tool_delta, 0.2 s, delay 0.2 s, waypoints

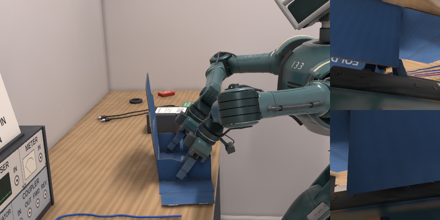R -7 567 1546, -65 76 0, -1 0 -100, 3. L 18 565 1317, -58 81 0, -2 -1 -100, 31. Base. Camera 595, -1 28 96, 100 5 0

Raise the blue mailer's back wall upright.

R504499505500500500497 L493498517500500500469 B500500500
